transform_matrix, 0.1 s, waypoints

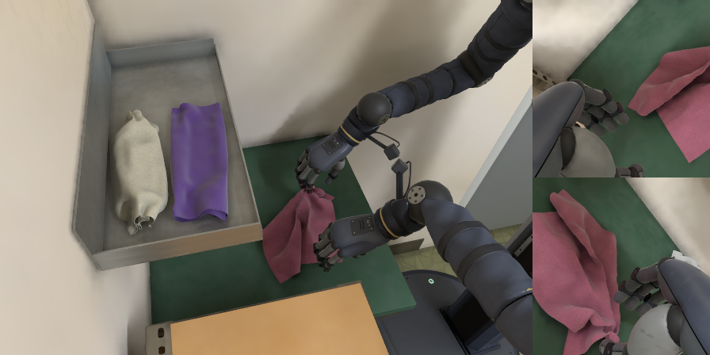R 418 -269 61, 9 -6 -99, 98 20 8, 42, tips 15 19 124, 21 76 125, 4 76 125, -13 76 122, -28 78 110. L 458 -60 102, 5 -1 -100, -95 30 -5, 46, tips 15 -16 124, 21 -77 126, 4 -78 126, -13 -78 122, -28 -80 110. Camera 713 286 818, -18 -62 -76, -96 28 -1
right matrix: -0.195 0.976 0.094 0.418 0.977 0.202 -0.065 -0.269 -0.082 0.079 -0.994 0.061; gripper: 0.042; thumb: 0.015 0.019 0.124; index: 0.021 0.076 0.125; middle: 0.004 0.076 0.125; ring: -0.013 0.076 0.122; little: -0.028 0.078 0.110
left matrix: -0.299 -0.953 0.054 0.458 -0.954 0.299 -0.010 -0.060 -0.007 -0.054 -0.998 0.102; gripper: 0.046; thumb: 0.015 -0.016 0.124; index: 0.021 -0.077 0.126; middle: 0.004 -0.078 0.126; ring: -0.013 -0.078 0.122; little: -0.028 -0.080 0.110

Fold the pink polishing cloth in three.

right matrix: -0.160 0.984 0.078 0.408 0.986 0.163 -0.037 -0.257 -0.049 0.071 -0.996 0.066; gripper: 0.044; thumb: 0.015 0.017 0.124; middle: 0.004 0.075 0.125; ring: -0.013 0.075 0.122; little: -0.027 0.079 0.109
left matrix: -0.299 -0.953 0.054 0.458 -0.954 0.299 -0.010 -0.059 -0.007 -0.055 -0.998 0.103; gripper: 0.047; middle: 0.004 -0.077 0.126; little: -0.028 -0.080 0.109
